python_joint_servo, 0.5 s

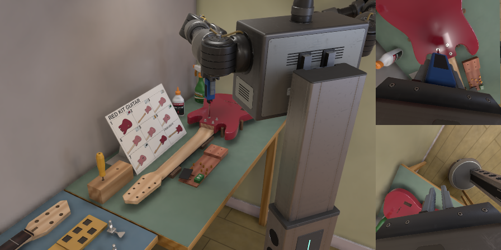R joints 104 54 -116 131 -74 -3 76, 390 -340 294, 0 0 -100, -100 1 0, 16. L joints 90 -5 -119 51 -67 17 62, 623 52 227, 0 0 -100, -100 -4 0, 42. Torso joints 937. Base. Camera -876 678 951, 82 -28 -49, -33 -94 -1
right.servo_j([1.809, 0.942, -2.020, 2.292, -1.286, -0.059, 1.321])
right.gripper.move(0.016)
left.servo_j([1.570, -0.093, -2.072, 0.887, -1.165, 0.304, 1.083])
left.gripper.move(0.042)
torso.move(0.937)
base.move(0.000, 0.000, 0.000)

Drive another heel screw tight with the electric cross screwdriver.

right.servo_j([1.807, 0.941, -2.020, 2.290, -1.285, -0.060, 1.319])
right.gripper.move(0.015)
left.servo_j([1.611, -0.083, -2.011, 1.014, -1.212, 0.268, 1.145])
left.gripper.move(0.032)
